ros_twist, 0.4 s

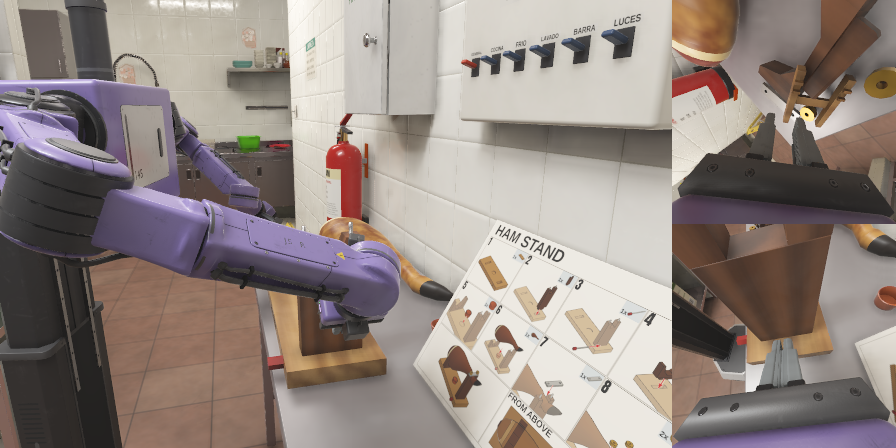R 488 -201 122, -15 73 -67, 98 20 0, 3. L 297 469 84, 25 63 -73, -70 -40 -59, 26. Base. Camera 468 -873 469, 2 97 -25, 100 -3 -1

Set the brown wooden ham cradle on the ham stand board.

right_twist: {linear: {x: 0.000, y: 0.000, z: 0.000}, angular: {x: 0.00, y: 0.00, z: 0.00}}
right_gripper: {position: 0.006}
left_twist: {linear: {x: 0.001, y: 0.005, z: -0.005}, angular: {x: 0.00, y: 0.00, z: 0.00}}
left_gripper: {position: 0.026}
cmd_vel: {linear: {x: 0.000, y: 0.000}, angular: {z: 0.000}}
